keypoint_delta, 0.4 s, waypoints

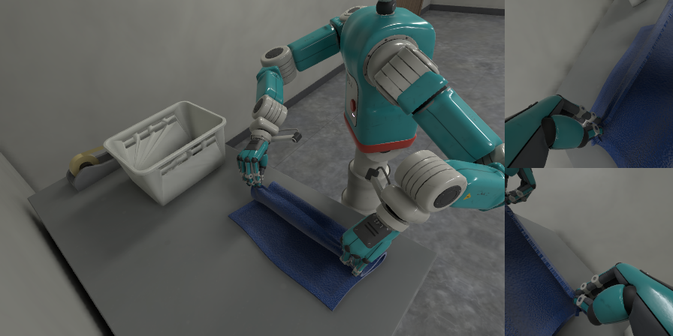R -39 415 427, -7 85 -53, -46 -50 -74, 0, tips 11 21 81, 14 28 81, 3 27 82, -8 28 80, -17 30 72. L 107 419 257, -5 99 11, 90 0 44, 0, tips 9 -25 83, 15 -35 83, 3 -34 83, -9 -29 81, -18 -48 72. Camera 476, -7 65 75, 99 11 0

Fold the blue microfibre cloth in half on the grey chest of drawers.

R477534485495493489496491490t506536471i495479483m502489492r500501500l500501500 L479529484499501491499501490t510458462i496527482m501514491r500501500l500504499
